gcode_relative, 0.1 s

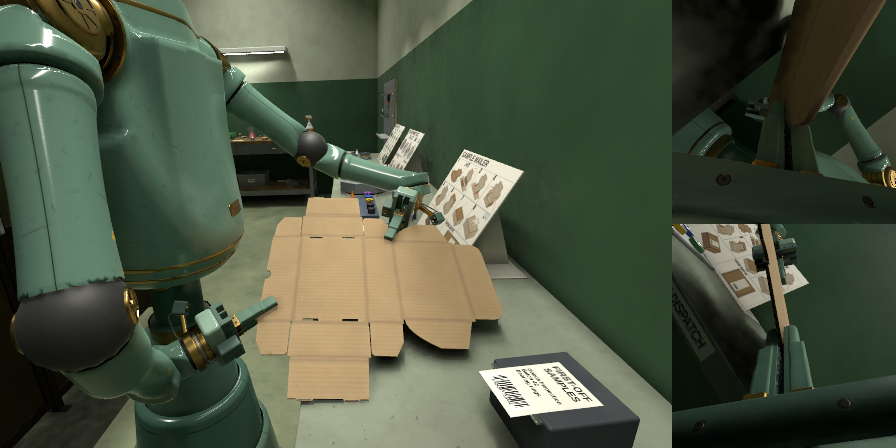R 213 -82 74, 79 55 25, 1 -43 91, 3. L 450 84 139, -41 -84 -35, 8 -42 91, 3. Base. Camera 357 -667 419, -3 95 -31, 100 2 -3

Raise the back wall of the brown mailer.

T1 G91 G1 X1.2 Y-0.3 Z-0.2 A-0.6 B1.9 C0.9 S0.1
T2 G91 G1 X1.2 Y-0.1 Z-1.8 A-0.5 B-2.1 C-1.0 S0.0
